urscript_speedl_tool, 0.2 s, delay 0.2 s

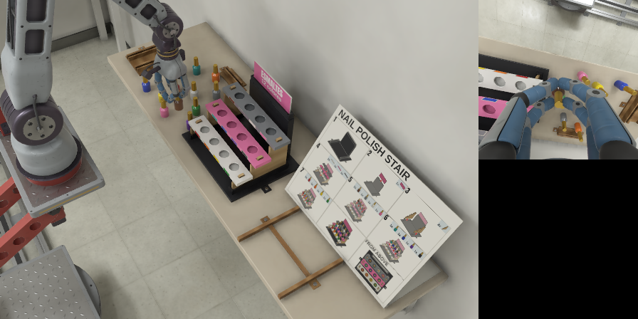R -187 1065 1143, 0 100 0, -72 0 70, 0, tips 18 -6 146, 18 7 146, -18 13 147, -18 -13 147. Base. Camera 1215, 0 77 64, 100 -1 0

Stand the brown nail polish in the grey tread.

speedl(in_tool([-0.156, -0.145, -0.103, -0.01, 0.00, 0.28]), a=5)
rq_move(255)
set_thumb([0.000, 0.000, 0.000])
set_index([0.000, 0.000, 0.000])
set_middle([0.000, 0.000, 0.000])
set_ring([0.000, 0.000, 0.000])
set_base([0.000, 0.000, 0.00])
